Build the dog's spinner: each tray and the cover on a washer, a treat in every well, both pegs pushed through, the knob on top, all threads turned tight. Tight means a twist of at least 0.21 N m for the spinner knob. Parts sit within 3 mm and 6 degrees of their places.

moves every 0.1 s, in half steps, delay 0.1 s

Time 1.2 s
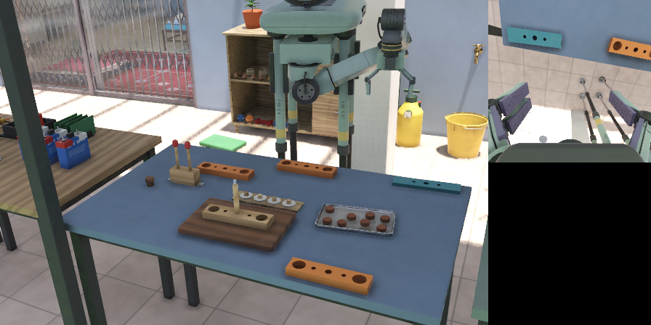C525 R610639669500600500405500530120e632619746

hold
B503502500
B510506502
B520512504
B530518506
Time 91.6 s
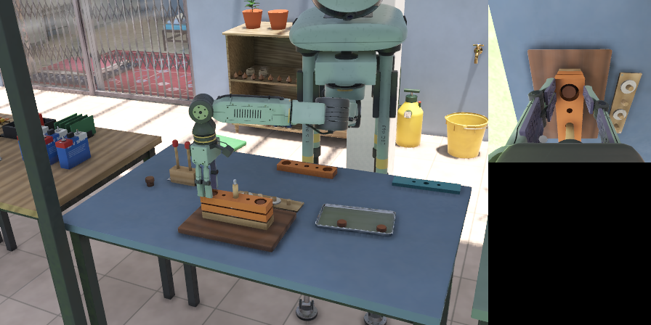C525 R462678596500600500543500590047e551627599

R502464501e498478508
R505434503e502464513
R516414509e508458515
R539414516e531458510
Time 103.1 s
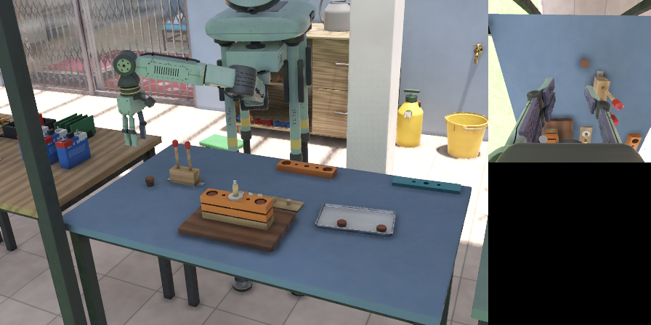C525 R401656649500600500545500589050e489617659

hold
hold
R511488501
R529480505
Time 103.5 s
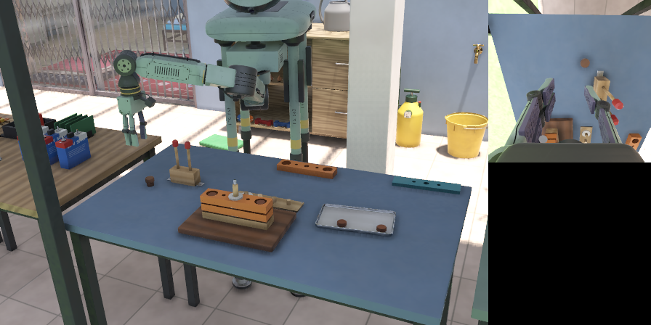C525 R402656649500600500545500589050e489617659

R561482513
R591492517e592492502
R607502517e608498506
R610510519e609508509
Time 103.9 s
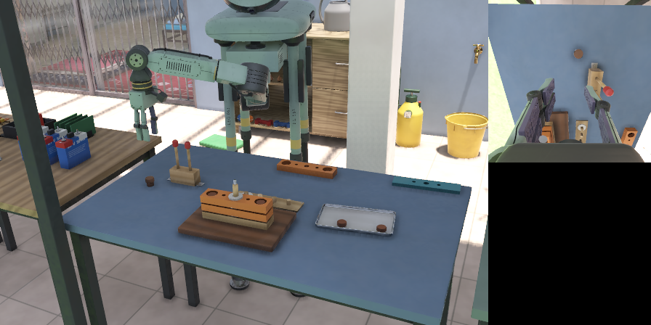C525 R414653651500600500545500589050e501615659

R612518520e611514514
R610520519501500498520e608520520
R614524521e609526525
R614524521e605530532
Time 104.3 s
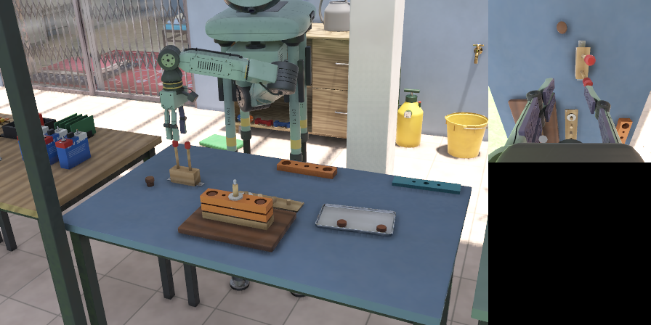C525 R437656655499600499545501589050e525618662

R611524521e603532540
R612524520503502499500e601538545
R610522519e602522564
R612524520e601510582
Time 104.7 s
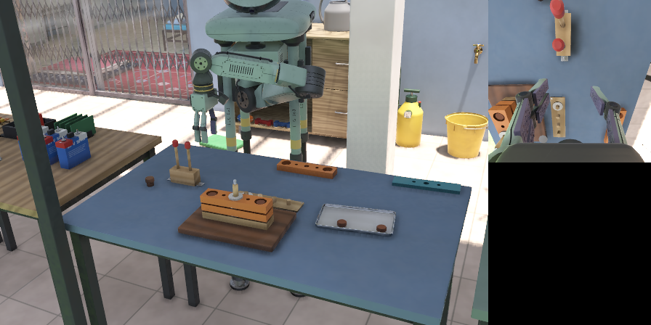C525 R461661660499600499545501589070e547625670

R611524521e595502597
R612522520e588508602
R610522519501500498500e576510607
R609524520e570512615
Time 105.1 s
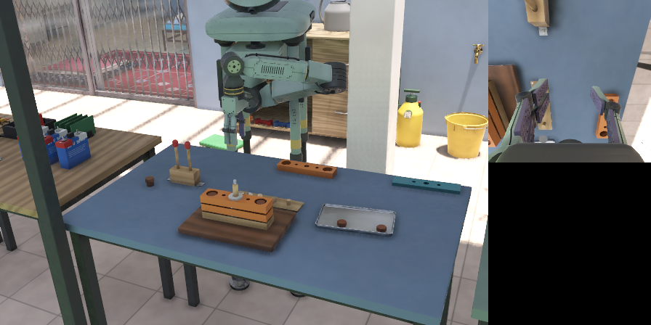C525 R485666664499600500546501589070e569627690

R608524520e560510621
R612524520e549508629
R609526520e534502630
R608528520e526512621
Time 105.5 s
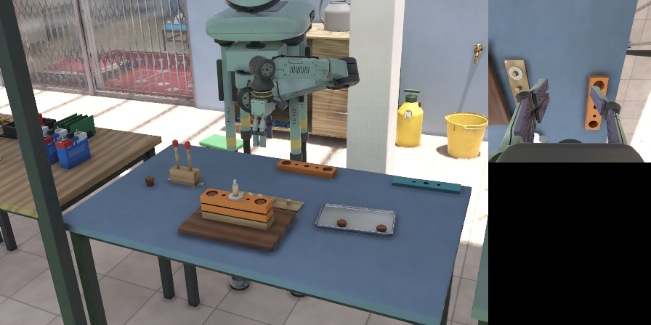C525 R508671668499600500546500589070e582630717

R608534520e512508616
R604540518e509520605
R589546516e507538579
R573550512e505544557
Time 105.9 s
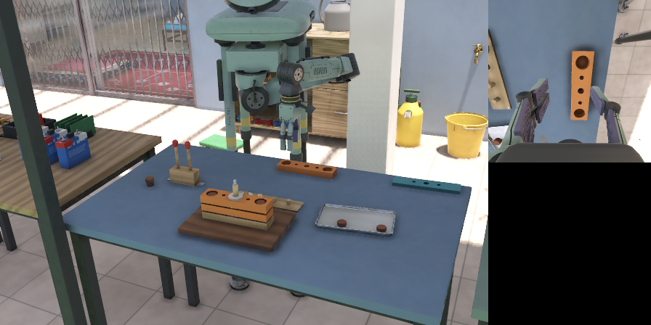C525 R531678672499600500546500589070e586633742

R542542507
R519532503
R504516500
hold
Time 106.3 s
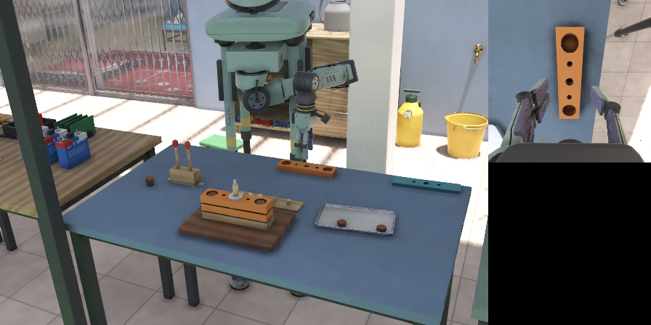C525 R542687674499600500546500589070e587641751

hold
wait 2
R500500500500502500500
R501500498
R501500498500500500500
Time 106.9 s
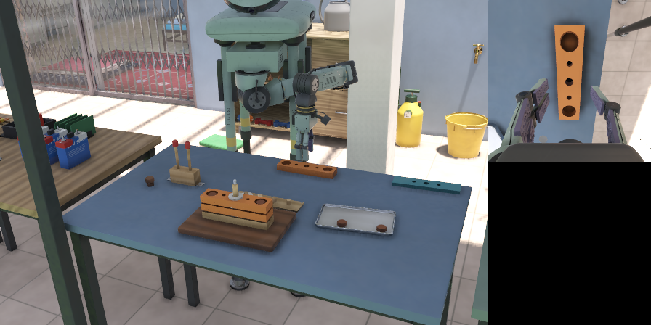C525 R542688674500600500546500589070e587642750

hold
hold
R500516500
R500534500
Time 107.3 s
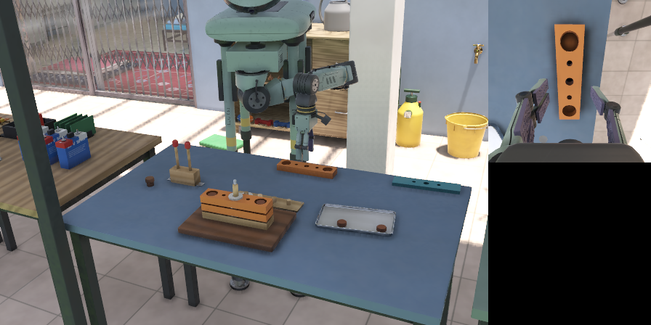C525 R542688674500600500546500589070e587642750

R500552500e502524501
R500560500e503526506
R499550502e502520505
R500532500e501514503
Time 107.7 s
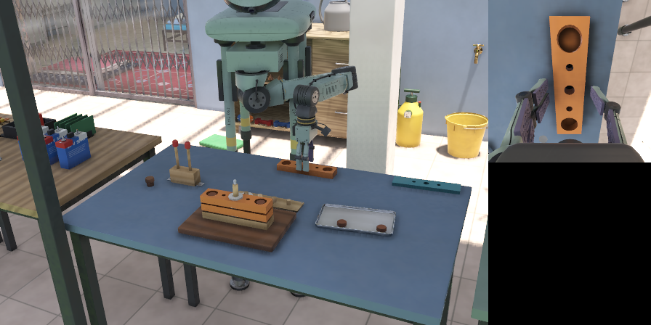C525 R542699674500600500546500589070e588646751

R500514500
hold
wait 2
R500500500500500500475
hold
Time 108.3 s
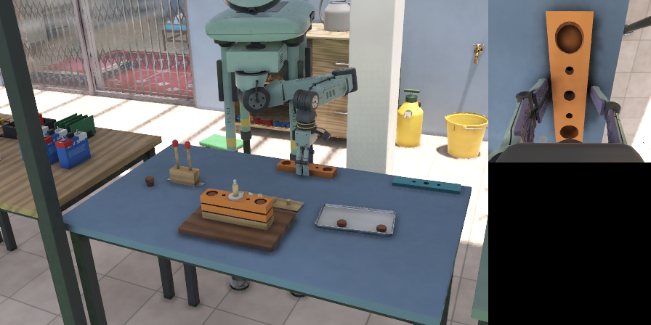C525 R542702674500600500546500589070e588648751

hold
hold
hold
hold
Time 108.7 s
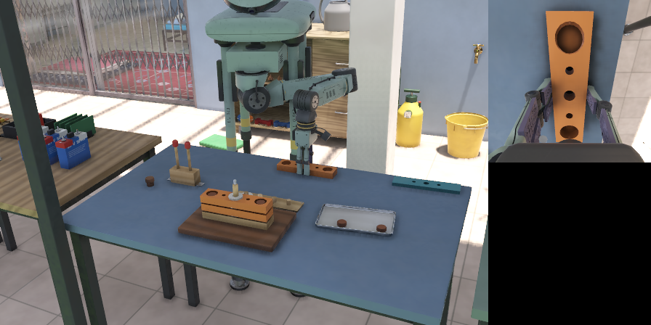C525 R542702674500600500546500589052e588648751

hold
hold
R500484500500500500504
R497464496
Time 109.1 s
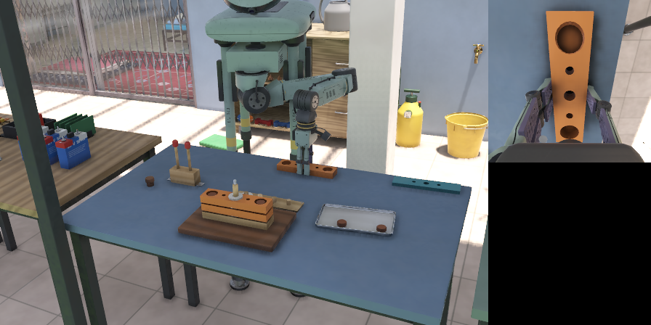C525 R542702674500600500546500589052e588648751

R485440478
R471426457500498500500e498450436
R456428438e494444410
R450438428e488448400
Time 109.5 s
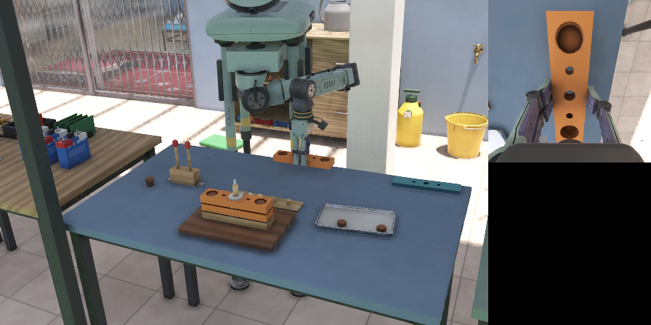C525 R538689668500600500545500589052e588642744

R445446420e480454394
R444452418e474458397
R441458416499498502500e467464398
R439460415e458466400
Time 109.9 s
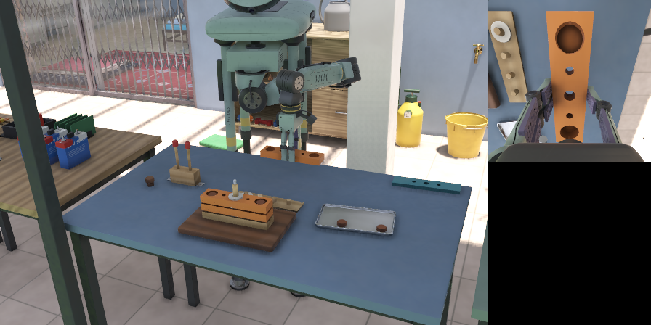C525 R526677650500600501545499589052e584631722

R441464416498498499500e453470406
R440464413e447472408
R440464413e445476413
R440464413e438478417
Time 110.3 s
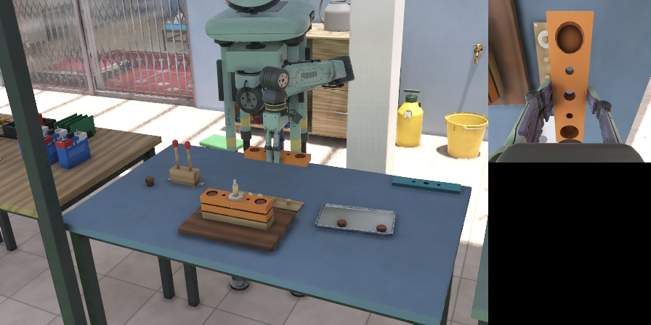C525 R512669632500600501544499590052e573624700

R441466416497498501500e434482424
R440466413e427486424
R442466414e423486429
R441468411e415488431
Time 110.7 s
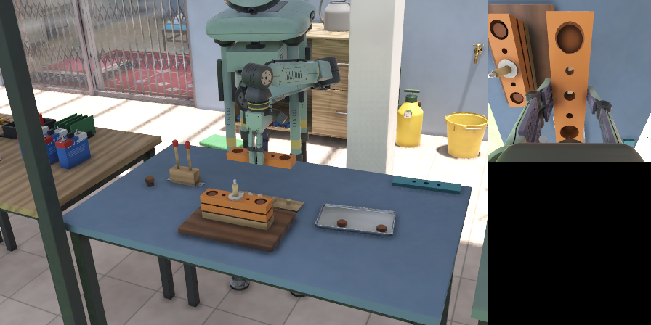C525 R499662614500600501543499590052e559620683

R441474411498498499500e408494434
R441482411e403500436
R447496421e412506448
R456510433e424512459
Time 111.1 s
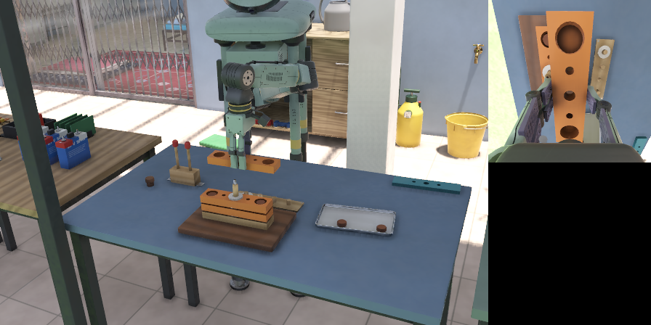C525 R486657595500600501543499590052e538619668

R472520455
R489524478
R499516493
hold
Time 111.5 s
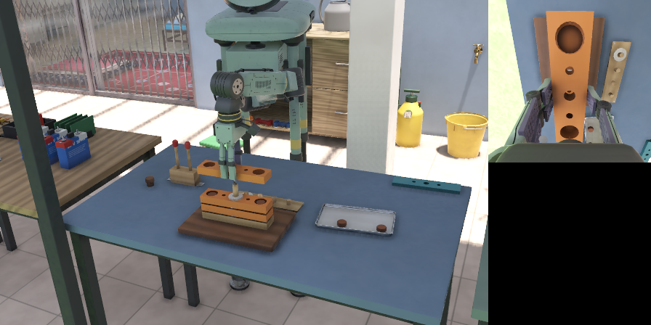C525 R481660587500600500543500590052e527622661

hold
hold
R502512501
R500524500
R500536500
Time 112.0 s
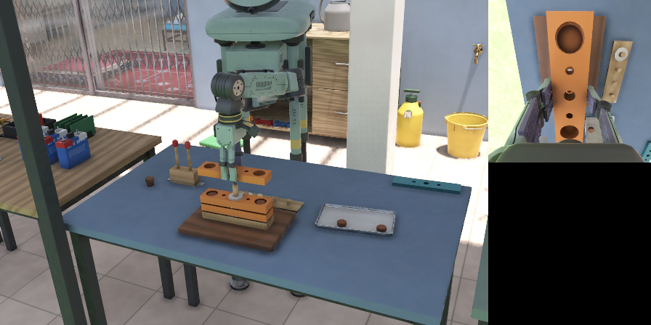C525 R481661587500600500543500590052e528622661

R500540500
R502546501e515516501
R500550500
R500538500
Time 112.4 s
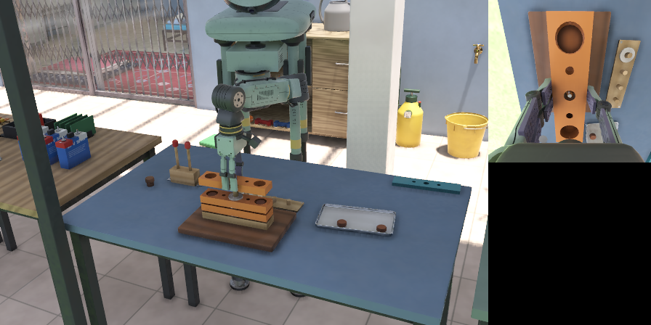C525 R481670587500600500543500590052e530626661

R500524500500500500512
hold
R500502500
hold
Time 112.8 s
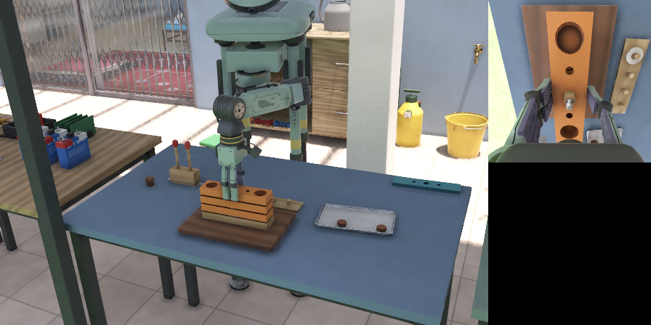C525 R481676587500600500543500590058e532629660

hold
hold
R500490500
R500478500
R499458502
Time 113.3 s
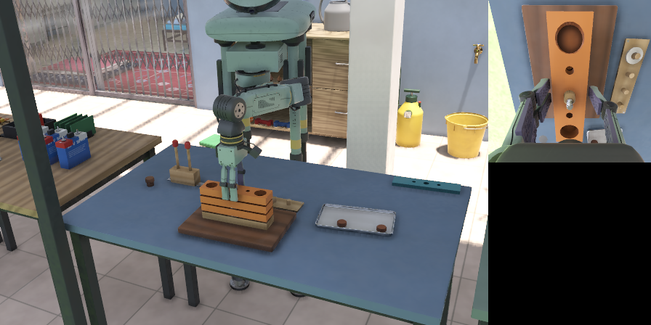C525 R481676587500600500543500591064e532629660

R499444502e485472503
R500442500e482470504
R500450500e484474505
R500464500
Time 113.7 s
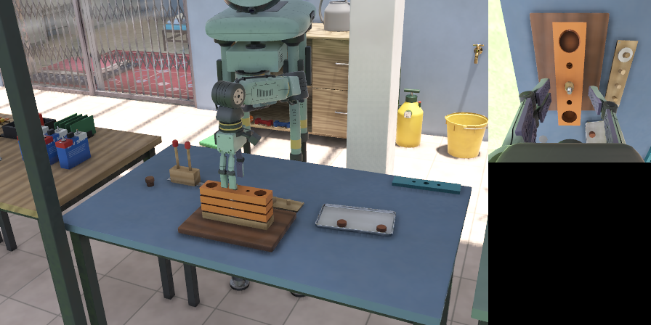C525 R481665587500600500543500590064e529624661

R500476500
hold
R501498498
hold
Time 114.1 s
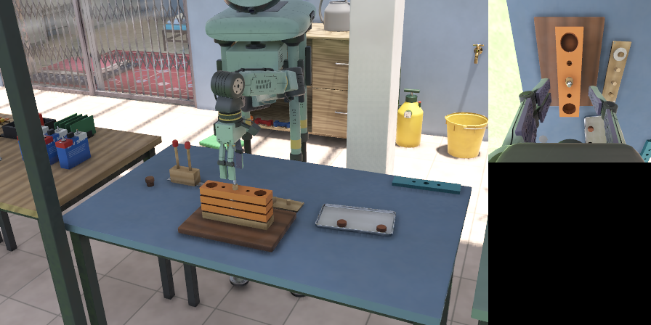C525 R481660587500600500543500590064e527621661

R500500500
B501501500
B504506501
B511515503
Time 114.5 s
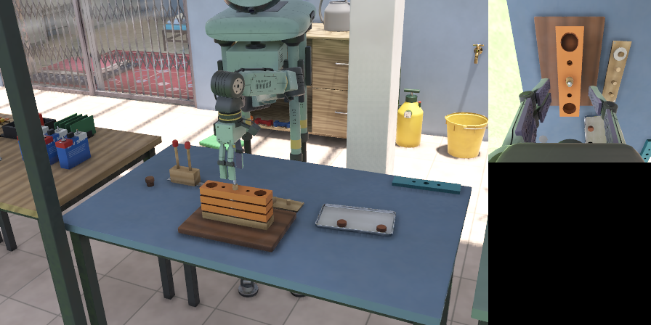C525 R481659587500600500543500590064e527621661

B519524504
B524530505
B526533506
B524531506
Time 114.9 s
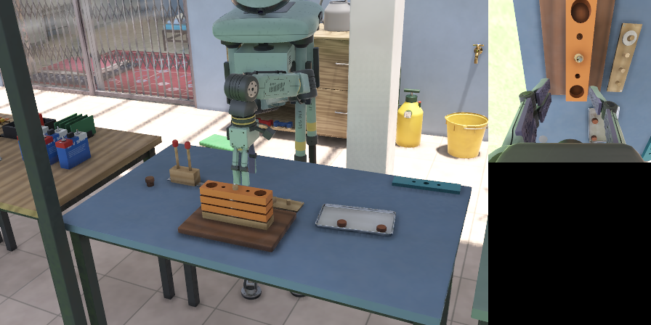C525 R492660576500600500541500591064e536621653

B519525504
B512515502
hold
hold
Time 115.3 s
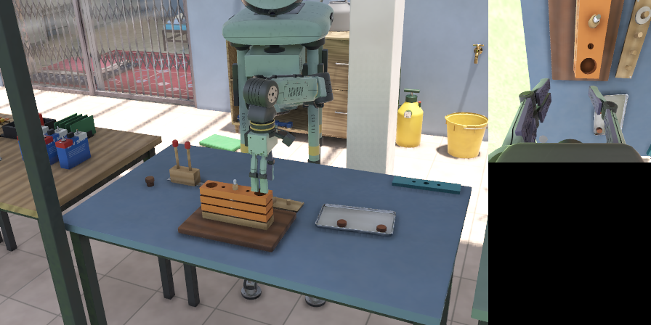C525 R502660566500600500540500592064e546622642

hold
hold
hold
hold
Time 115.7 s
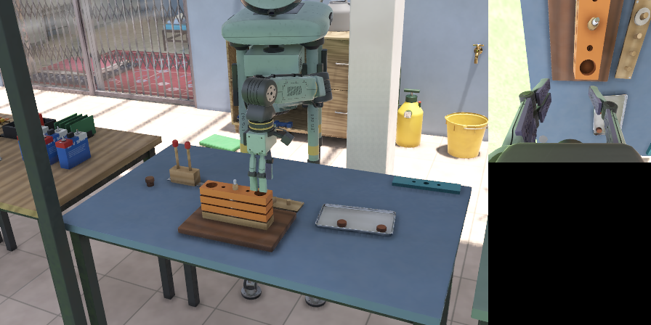C525 R501660567500600500540500591064e546621642

R514508503500500500475
R532518508
R559532514
R578542519e572516530
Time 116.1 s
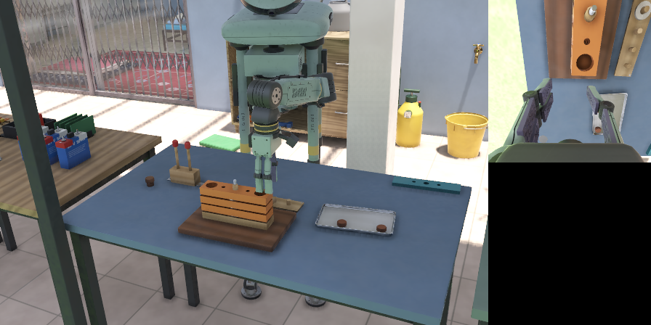C525 R506662568500600500540500591054e549622643

R592550523e579518538
R592552523e576522541
R592554523e569524540
R594552524500498500500e566524542
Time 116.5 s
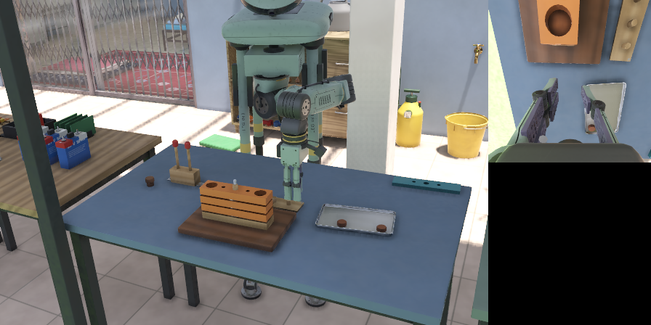C525 R525673573500600500540500591039e565626651

R597552523e560526541
R594552524e556528544
R583548520e545524538
R575542518e537520533
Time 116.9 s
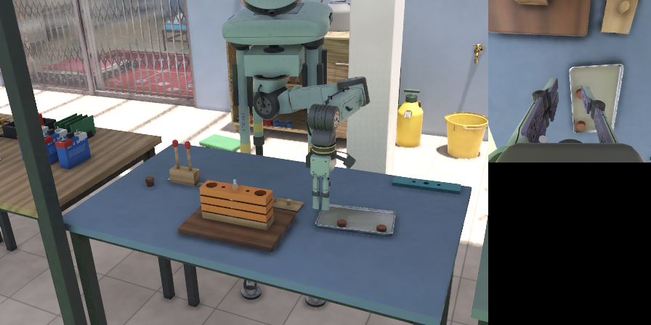C525 R545684578500600500540500592039e578632660

R550528513
R532518508
R514506503
hold
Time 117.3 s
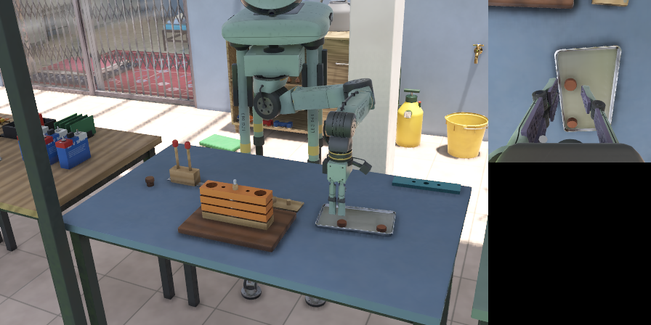C525 R555690580500600500540500592039e584636665

R500500500
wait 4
R499500502
hold
hold
hold
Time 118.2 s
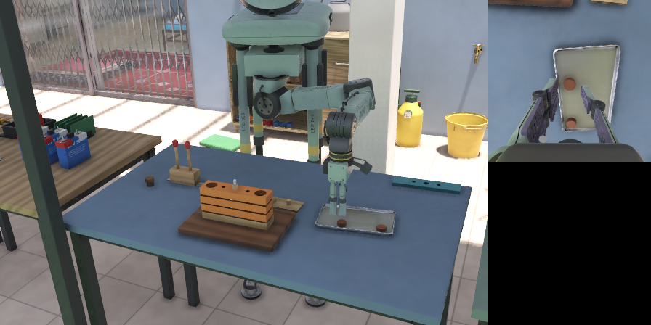C525 R555690580500600500540500592039e585636666

R500512500
R500524500
R500536500
R500542500
